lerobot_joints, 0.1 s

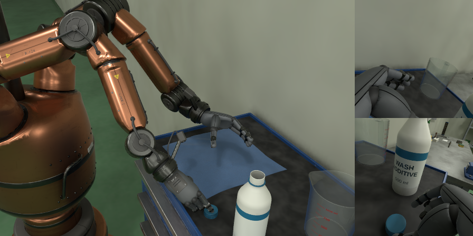R joints -36 76 -54 96 -21 -24 104, 646 -122 51, 40 43 -81, 73 -68 0, 33, tips 12 7 104, 12 71 105, 6 36 61, -8 34 55. L joints -32 67 -38 93 -12 -45 98, 681 2 157, 52 -77 -37, -83 -55 0, 81, tips 12 11 103, 18 -88 104, 3 -90 106, -11 -90 102. Torso joints 274. Camera 796 -710 645, -30 81 -51, 94 35 -1
{"right_j1.pos": -36.0, "right_j2.pos": 75.7, "right_j3.pos": -53.6, "right_j4.pos": 95.6, "right_j5.pos": -20.7, "right_j6.pos": -23.7, "right_j7.pos": 104.4, "right_grip.pos": 41, "right_thumb_x.pos": 12.4, "right_thumb_y.pos": 7.5, "right_thumb_z.pos": 104.3, "right_index_x.pos": 12.4, "right_index_y.pos": 70.7, "right_index_z.pos": 105.3, "right_middle_x.pos": 5.6, "right_middle_y.pos": 36.3, "right_middle_z.pos": 61.1, "right_ring_x.pos": -8.2, "right_ring_y.pos": 33.6, "right_ring_z.pos": 54.7, "left_j1.pos": -31.8, "left_j2.pos": 67.0, "left_j3.pos": -37.9, "left_j4.pos": 93.2, "left_j5.pos": -12.2, "left_j6.pos": -45.1, "left_j7.pos": 98.2, "left_grip.pos": 100, "left_thumb_x.pos": 12.5, "left_thumb_y.pos": 11.1, "left_thumb_z.pos": 102.8, "left_index_x.pos": 17.6, "left_index_y.pos": -88.3, "left_index_z.pos": 104.5, "left_middle_x.pos": 3.3, "left_middle_y.pos": -89.5, "left_middle_z.pos": 105.6, "left_ring_x.pos": -10.7, "left_ring_y.pos": -90.0, "left_ring_z.pos": 102.2, "t1.pos": 274.0}

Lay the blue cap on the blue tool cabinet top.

{"right_j1.pos": -38.6, "right_j2.pos": 68.6, "right_j3.pos": -54.0, "right_j4.pos": 103.6, "right_j5.pos": -21.3, "right_j6.pos": -25.0, "right_j7.pos": 100.4, "right_grip.pos": 41, "right_thumb_x.pos": 12.5, "right_thumb_y.pos": 8.3, "right_thumb_z.pos": 104.3, "right_index_x.pos": 12.9, "right_index_y.pos": 71.4, "right_index_z.pos": 105.2, "right_middle_x.pos": 5.6, "right_middle_y.pos": 36.2, "right_middle_z.pos": 61.5, "right_ring_x.pos": -8.2, "right_ring_y.pos": 33.8, "right_ring_z.pos": 54.6, "left_j1.pos": -31.9, "left_j2.pos": 66.9, "left_j3.pos": -37.9, "left_j4.pos": 93.4, "left_j5.pos": -12.3, "left_j6.pos": -45.1, "left_j7.pos": 98.2, "left_grip.pos": 100, "left_thumb_x.pos": 12.6, "left_thumb_y.pos": 11.8, "left_thumb_z.pos": 102.5, "left_index_x.pos": 17.6, "left_index_y.pos": -89.1, "left_index_z.pos": 104.5, "left_middle_x.pos": 3.3, "left_middle_y.pos": -89.4, "left_middle_z.pos": 105.6, "left_ring_x.pos": -10.7, "left_ring_y.pos": -90.2, "left_ring_z.pos": 102.1, "t1.pos": 273.4}
